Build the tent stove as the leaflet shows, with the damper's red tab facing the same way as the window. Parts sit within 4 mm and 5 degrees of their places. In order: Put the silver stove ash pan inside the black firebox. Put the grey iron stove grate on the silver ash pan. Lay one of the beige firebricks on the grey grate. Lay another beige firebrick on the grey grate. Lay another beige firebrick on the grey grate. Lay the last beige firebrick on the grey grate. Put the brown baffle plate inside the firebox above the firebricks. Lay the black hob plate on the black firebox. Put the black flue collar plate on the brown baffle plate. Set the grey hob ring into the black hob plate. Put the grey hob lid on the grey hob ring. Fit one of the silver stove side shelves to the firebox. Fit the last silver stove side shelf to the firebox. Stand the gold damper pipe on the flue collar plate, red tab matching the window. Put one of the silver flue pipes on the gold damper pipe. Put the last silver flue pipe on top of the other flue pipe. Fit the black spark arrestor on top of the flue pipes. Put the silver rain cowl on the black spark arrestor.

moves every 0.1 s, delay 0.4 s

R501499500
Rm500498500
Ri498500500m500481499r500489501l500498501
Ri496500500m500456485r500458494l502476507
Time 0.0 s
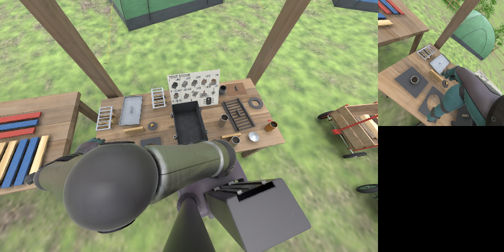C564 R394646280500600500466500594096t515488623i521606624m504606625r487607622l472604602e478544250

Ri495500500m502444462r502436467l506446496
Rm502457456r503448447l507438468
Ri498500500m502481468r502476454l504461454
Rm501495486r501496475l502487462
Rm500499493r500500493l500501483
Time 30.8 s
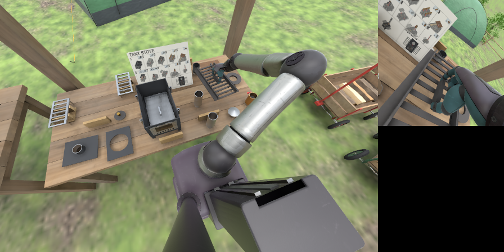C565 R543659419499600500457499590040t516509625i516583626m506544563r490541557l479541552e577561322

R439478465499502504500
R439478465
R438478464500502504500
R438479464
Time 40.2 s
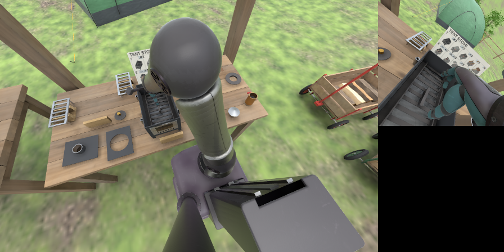C564 R450644365500600501466499594087t515490624i522604625m505579623r490541566l479539560e499531288

B500508500
B500522500
B499538500
B499550500
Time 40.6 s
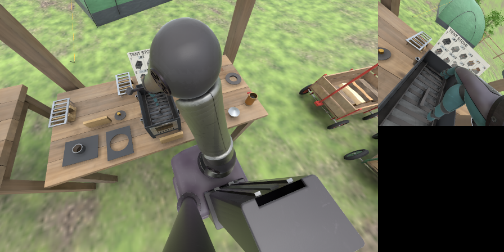C564 R450644365500600501466499594096t515488623i524606624m506606625r490541566l479539560e499531288

B499557500
B500559500
B500556500
B500548500
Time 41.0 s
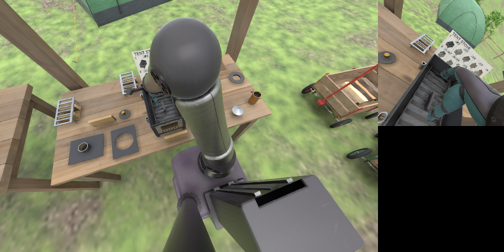C565 R450644365499600501466499594096t515488623i524606624m506606625r490541566l479539560e501531289

B499537500
B499522499
hold
hold
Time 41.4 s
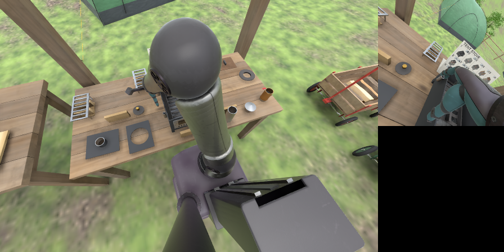C564 R450644365500600501466499594096t515488623i524606624m506606625r490541566l479539560e502530289

hold
hold
hold
hold
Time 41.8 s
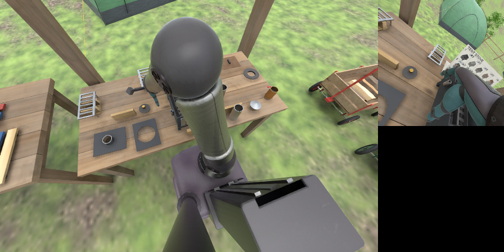C564 R451644365500600501466499594096t515488623i524606624m506606625r490541566l479539560e500530288

hold
hold
R487504499499500500500t500507501i500489501m500492500
R471510499497500499500t500511501i500485501m500488500
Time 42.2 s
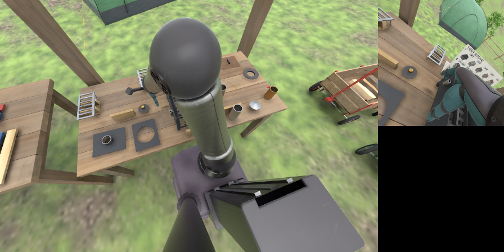C564 R450644365500600501466499594096t515488623i524606624m506606625r490541566l479539560e499531288

R454516499495500498500t500515501i500486501m500488500
R444519499494500498500t500512500i500489500m500488500
R439521499494500498500t500512500i500488500m500488500
R436522498494500498500t500513500i500489500m500488500
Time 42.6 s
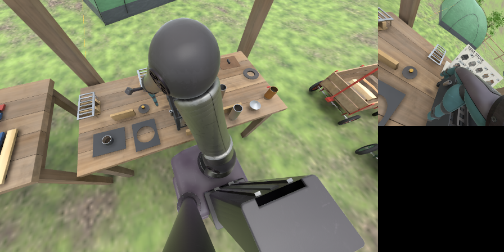C564 R447645365500600500466500594088t515494624i524596626m506599625r490541566l479539560e497532289

R436522498493500499500t500513500i500489500m501488500
R435522498493500499500t500511500i500488500m501488500
R436522498493499499500t500510500i500493500m500488500
R436522498494499498500t500508500i500494500m500495500
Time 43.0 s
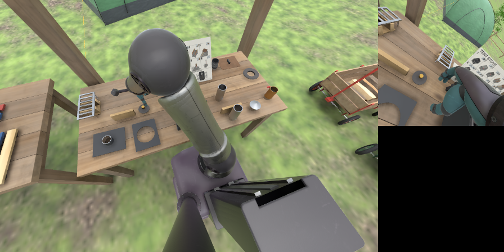C564 R431651364503600494466507594062t515508624i524583626m506586625r490541566l479539560e488536294

R436522498494500498500t500503500i500497500m500495500
R437522498494500498500i500499500m500499500
R443520499494500499500t501506499i500495499m500495499r500500499l500500499
R452517499495500499500t500501500i500499500m500499500r500499500l500499500
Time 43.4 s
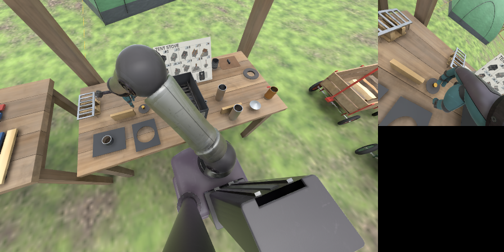C564 R407659363506599485466516593033t515523625i524571626m506571625r490541566l479539560e473550303

R468510499t500507499i500496499m500496499r500500499l500500499
R484505499498500500500t500499500i500502500m500501500r500499500l500500501
hold
hold
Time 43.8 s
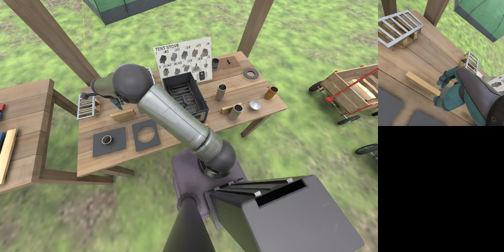C564 R390665362508598479466522592027t515526624i524567625m506568625r490541566l479539559e465562308

hold
Rr500501500
R501504499
R500512499
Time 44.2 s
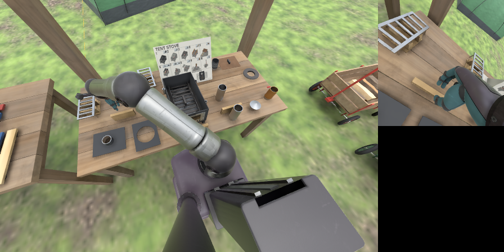C564 R384668362509597477467525591027t515526624i524568625m506568625r490540566l479539560e460570310

R500523499
R500531500
R501534500
R501531500
R501525499501500501500
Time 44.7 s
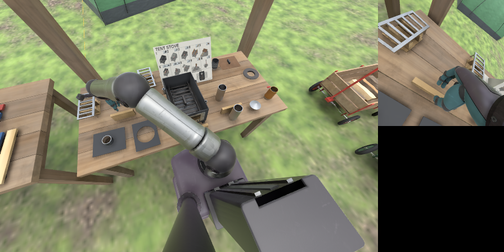C564 R383670362508597477467525591028t515526624i524568625m506568625r490540566l479539560e460571310

R501520499
R501513499
R501508499
hold
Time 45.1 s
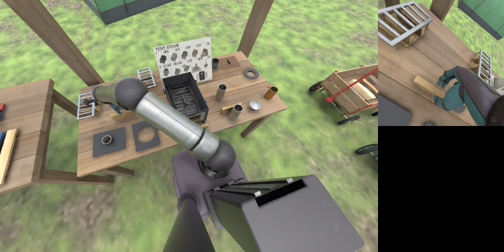C564 R383680362509597477467525591028t515526624i524568625m506568625r490541566l479539560e457576311

hold
hold
hold
hold
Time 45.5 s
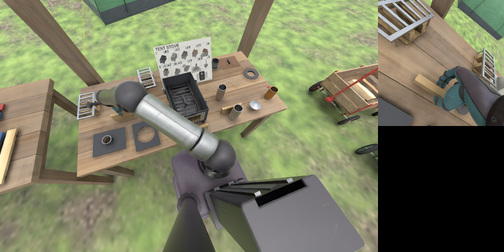C564 R383685362508597478467524591028t515526624i524568625m506568625r490541566l479539560e456579311

hold
R501498500
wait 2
Rt500504500i500496500m500496500
hold
Ri500496500m500496500
Rt500503500i500496500m500495500
Rt500503500i500496500
Rt500501500i500495500m500495500
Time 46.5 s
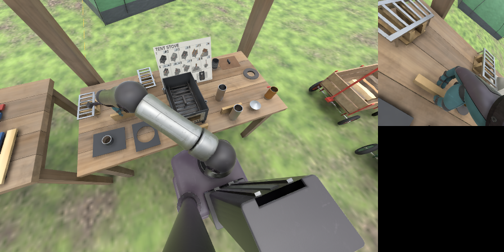C564 R383685362508597478467524591024t515527624i524567625m506567625r490541566l479539560e456579311

Rt500499500i500497500m500501500
Rt501510497i499496499m500496498r500500499l500500498
Rt502522493i498493497m499492496r500500497
Rt503530489i498488495m499487494l501500497
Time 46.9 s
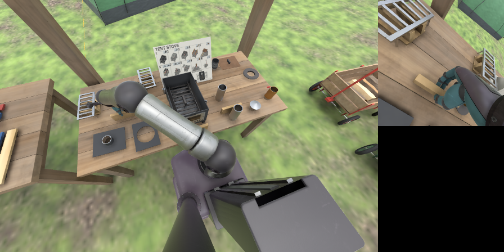C564 R383685362508597478467524591018t515529624i524562625m507562625r490541566l479539560e456579311

R502491499500501500500t503527490r500500497
R504478500i498486495m499486494r500500497l501501497
R513463503499506500500
R529454509498513500500r500500497l500500498
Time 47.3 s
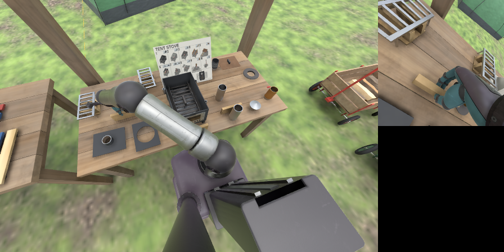C564 R383685362508597478467524591015t515532624i523561625m506561625r490541564l479539558e455579311

R544451515497521499500r500500497l500500498e524460499
R554453518497526499500e527460499
R560455520496529499500t502525490r499501497l500501498
R562457519496530500500
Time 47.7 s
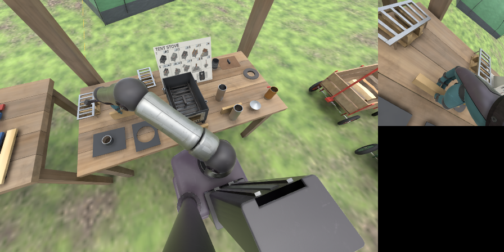C564 R385678362507597477470524592014t515532624i523561625m506561625r491541561l479540555e457576311

R563458520496531500500
R563458519496530500500r500501499l500501498
R563458520496530500500
R563458520497530501500
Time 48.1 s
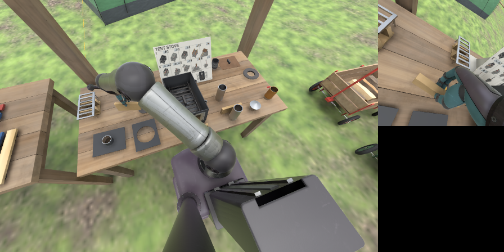C564 R401663368500596472497528596014t515532624i523561625m506561625r490541558l479541553e465562310

R563458520497530501500r500501499
R562458519497530501500
R562458519497530502500
R563459518497530502500
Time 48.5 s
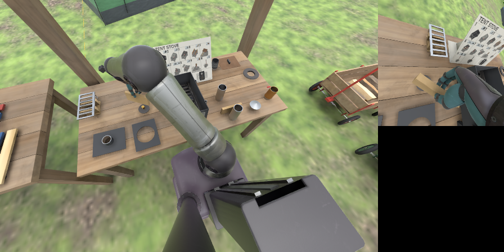C564 R421650375490595470528532590014t515532624i523561625m506561625r490542556l478542551e475552309

R564460518497531502500
R564461519497531502500
R564462519497531503500
R564463519497531503500
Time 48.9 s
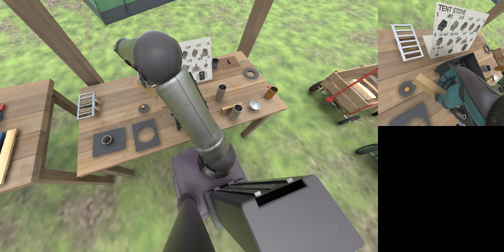C564 R440637382478594472556535575014t515532624i523561625m506561625r490543556l478542551e484544307

R557476516498527503500
R542501511499520502500
R525525506499512501500
R512541503
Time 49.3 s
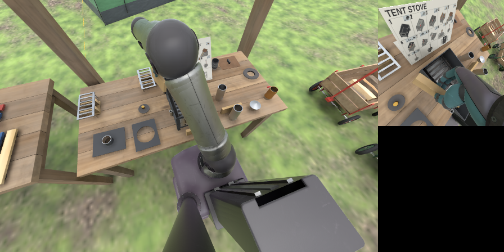C565 R459625389467592479577539550014t515532624i523561625m506561625r490543556l478542551e492539307

R505546501500502500500
R502545499
R501535499
R501521499
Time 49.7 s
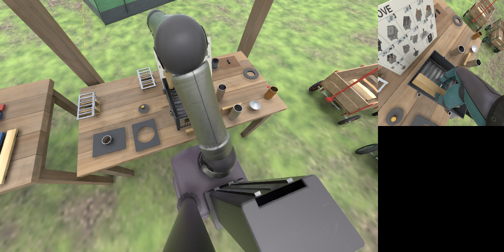C564 R472625393461591485585542532014t515532624i523561625m506561625r490543556l478542551e496538309

hold
hold
hold
Rt501525490
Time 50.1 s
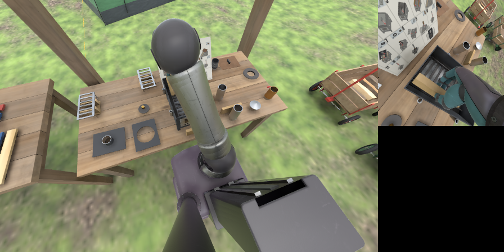C565 R472639393461591486586542531014t515532624i523561625m506561625r490543556l478542551e493542312

R501501499
R498508499500499501500
R495517498
R491525497500498501500
R490529496501498501500
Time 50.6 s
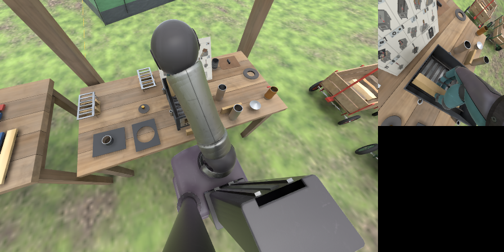C565 R472640393461591486586542531014t515532624i523561625m506561625r490543556l478542551e493542313

R492528496
R495526497501499501500
R498523499
R500521499
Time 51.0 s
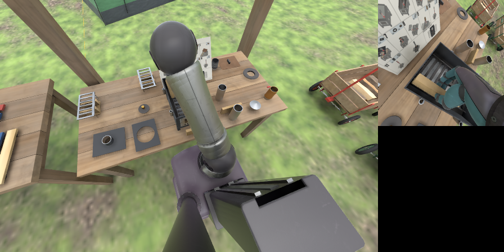C565 R471645393461591485585542532014t515532624i523561625m506561625r490543556l478542551e491544314

R501518499
R501514499
R501509499
hold
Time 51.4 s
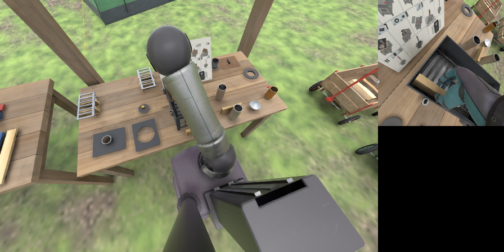C565 R468654392460591485584542533014t515532624i523561625m506561625r490543556l478542551e488547317

R502501500
hold
hold
hold
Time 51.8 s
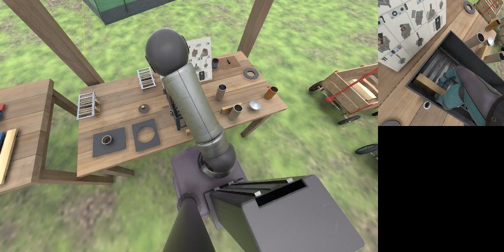C565 R468659392460590485584543533014t515532624i523561625m506561625r490543556l478542551e487549318

hold
Rt501518493i499489496m500489495
Rt500506498i500496499m500496498
Rt500499500i500501500m500501500
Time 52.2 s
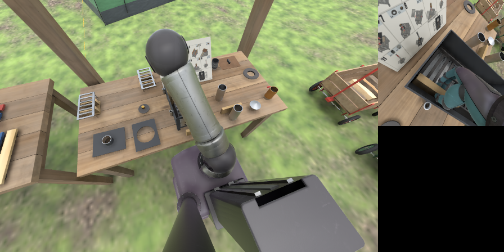C565 R468660392460590486584543533014t515532624i523561625m506561625r490543556l478542551e487549319

Rt500498500i499503500m500503500
hold
Ri500501500
hold
R501500500
R502500500499500501500
R501498499498501503500
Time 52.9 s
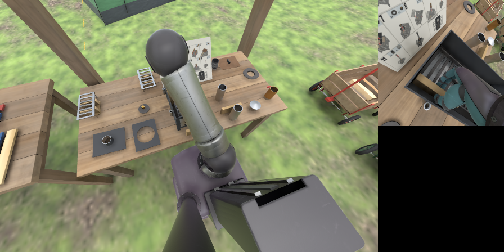C565 R468660392460590486584543533019t515530624i523564625m506564625r490543556l478542551e487549319

R501496499497502505500t500503501i500495500m500495500r500498510l501497509
R499494498495502509500
R499493498494502513500t500501501i500495500
R499494499494501516500t501510497i499496498m500497498r500500502l500500501
R499496499495500517500t502521492i499491496m500492495r500500497l500501498
R500498499496500513500t502522492i499490496m500490495l501500497
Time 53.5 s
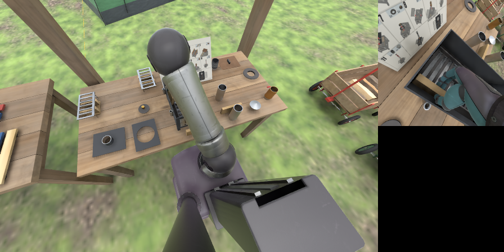C565 R468660392458589484583545532019t515530624i523564626m506563625r490542557l478541552e488549319

R501498499498500507500i499492498m500492497r500500498l501500498
R503494500500500500500t500502500i499498500m500499500l501500500
R504488500502500495500t500491503i500505501m500506502r500500502l500500502
R506477501504500488500t499484504i501509501m500510503
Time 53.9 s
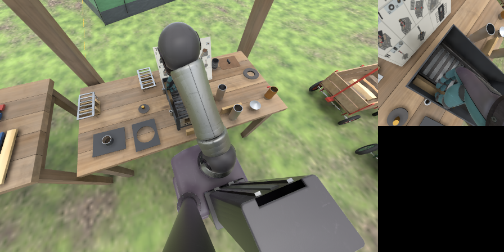C565 R467658391444581479576559527004t516538622i523557624m506558624r490540565l479539558e495547323

R506469502506500484500t499485504i501509502m500510503r500500502
R505473501505500486500r500500502l500500501
Rl500500501
R502493500
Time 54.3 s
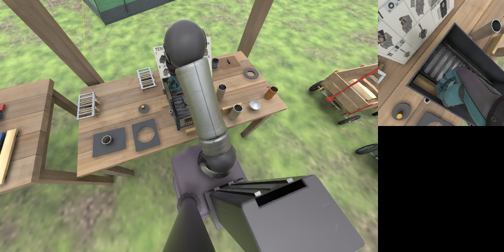C565 R467656391442578478573562527000t516545621i523555624m506555622r490540563l479539557e497546323

hold
hold
hold
hold
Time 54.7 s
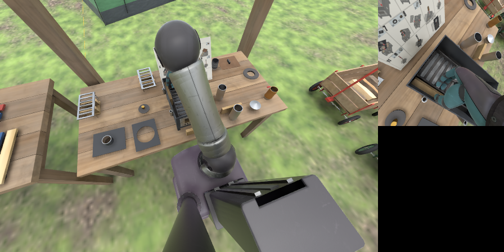C564 R469649392453587483582550530019t515530625i524564626m506564625r490540566l479539559e493544317

hold
R502501499
hold
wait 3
R504486499500498500500
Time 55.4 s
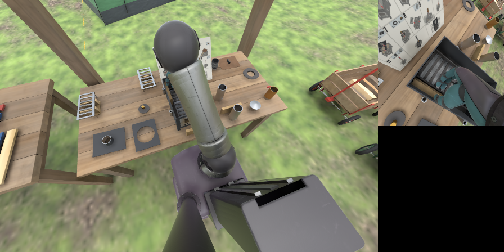C565 R469648392454587483582549530020t515530625i524564626m506565625r490540566l479539559e493544317

R510474498500496500500t500495500i500505500m500504500
R528472497501488499500
R548481494501480499500m500504500
R563493492501474498500
R570500491501471498500
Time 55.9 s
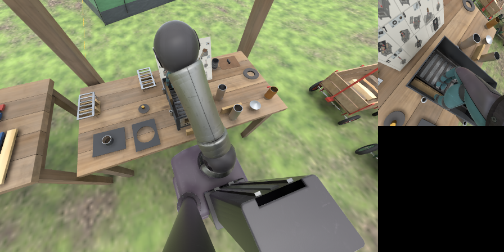C565 R469648392454587483582549530020t515530625i524564626m506565625r490540566l479539559e493544317

R571503490502469498500
R572504489502468498500
R572505489503468498500
R572507489503469498500
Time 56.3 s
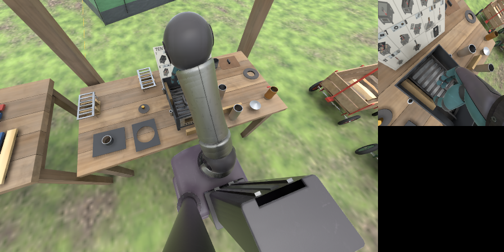C564 R482641391459588476576548544029t515525625i524569626m506569625r490540566l479539559e501539313

R571511489503469498500
R571514489503470498500
R570517489503470498500
R569520489503470499500
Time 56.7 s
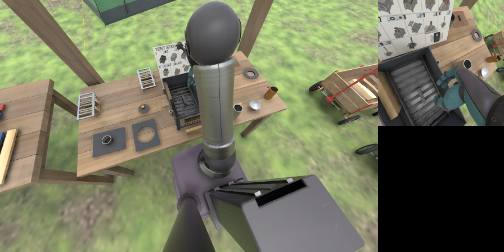C564 R505643388471589465557545569030t515525625i524569626m506569625r490540566l479539559e512535311

R569522489503470499500
R569522489503470499500
R569522488503470499500
R568522488503470500500
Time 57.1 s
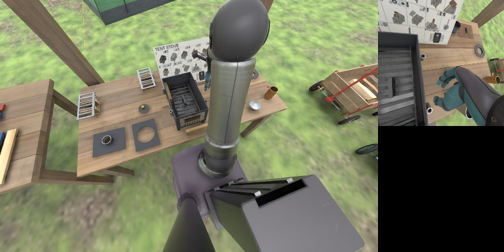C564 R528647385485591461531542585030t515525625i524569626m506569625r490540566l479539559e523533311

R566524488503471500500
R562526489503473501500
R546530492503480500500
R528531495502487500500
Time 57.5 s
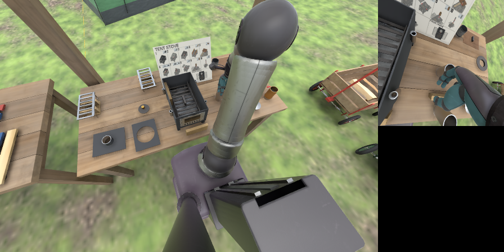C565 R551654382499592461502539592030t515525625i524569626m506569625r490540566l479539559e537535314

R512523497
R504513498
hold
hold
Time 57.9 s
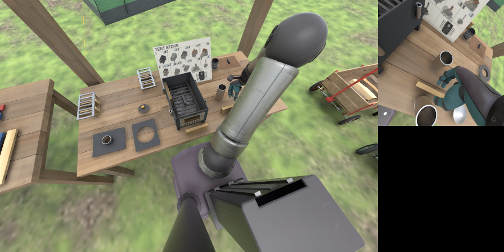C564 R572664379510593465473536589030t515525625i524569626m506569625r490540566l479539559e557543317

hold
hold
hold
hold
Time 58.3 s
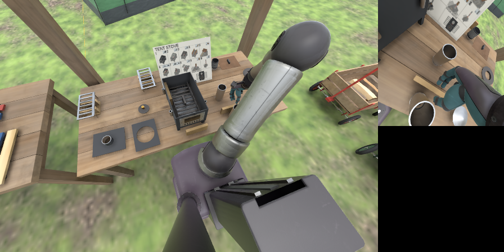C565 R574669379512593466470536588030t515525625i524569626m506569625r490540566l479539559e560545318

R499498499
R498498499
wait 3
R500513500
R500526500
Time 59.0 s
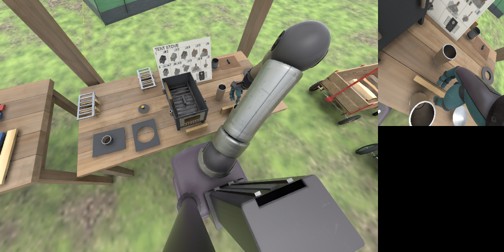C564 R574669379512593466470536588030t515525625i524569626m506569625r490540566l479539559e559544318

R499538499
R500540499
R499535499
R500527499
R499516499
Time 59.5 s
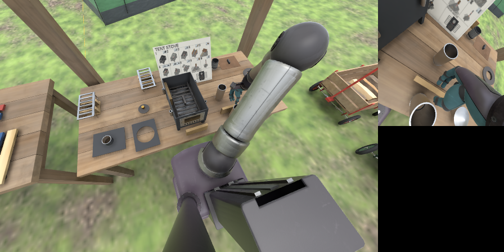C564 R574672379512593466470536588030t515525625i524569626m506569625r490540566l479539559e560546320

R500508499
hold
hold
hold
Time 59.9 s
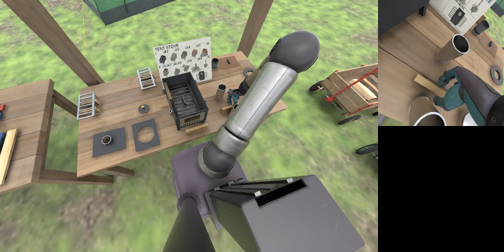C565 R573684379511593466470536588030t515525625i524569626m506569625r490540566l479539559e565553325

Rt500507500i500493500m500495500
hold
Rt500507500i500493500m500495500
Rt500503500i500493500m500494500
Rt500500499i500498499
